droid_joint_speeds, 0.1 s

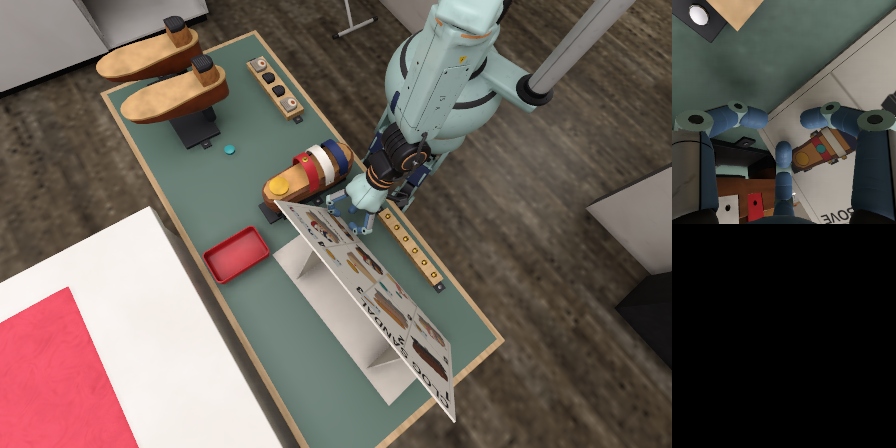R joints -14 37 130 -137 19 143, 447 58 32, 41 -12 -90, 91 13 40, 36, tips 0 -26 133, 23 13 132, -22 13 132. Torso joints 315. Base. Camera 708 184 746, -31 -17 -94, -65 75 7

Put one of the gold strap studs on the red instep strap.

[0.10, 0.05, -0.20, 0.19, -0.13, -0.30, 0.74, 0.000, 0.000, 0.000, 0.000, 0.000, 0.000, 0.000, 0.000, 0.000, 0.000, 0.000, 0.000, 0.00]
